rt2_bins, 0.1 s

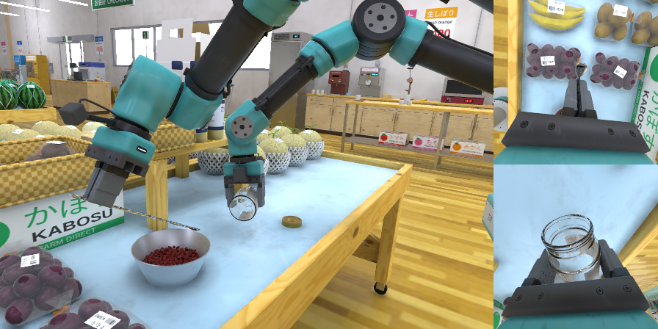R 699 -35 94, -17 11 -98, -97 -18 14, 69. L 768 359 217, 12 48 -87, 97 -24 0, 3. Camera 367 709 403, 40 -88 -25, -91 -42 4

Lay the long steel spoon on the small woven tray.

0 129 130 129 124 132 92 96 128 128 128 128 128 128 253
